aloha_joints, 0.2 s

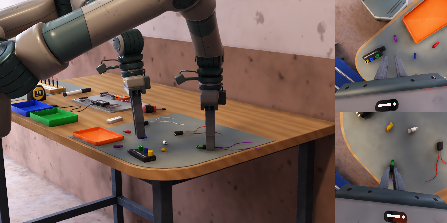R joints -50 138 24 103 116 -51 84, 586 -385 856, 0 0 -100, 75 66 0, 13. L joints 110 -12 -106 93 -74 64 -112, 455 -232 893, 3 -10 -99, 53 85 -7, 24. Torso joints 613. Camera -520 -1438 1333, 65 72 -24, 74 -67 -3
[1.913, -0.213, -1.851, 1.618, -1.284, 1.121, -1.952, 0.19, -0.874, 2.411, 0.419, 1.801, 2.025, -0.895, 1.462, 0.10, 0.613]

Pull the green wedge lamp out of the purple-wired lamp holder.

[1.960, -0.225, -1.925, 1.731, -1.681, 0.890, -1.762, 0.19, -0.875, 2.411, 0.419, 1.800, 2.025, -0.895, 1.462, 0.00, 0.613]
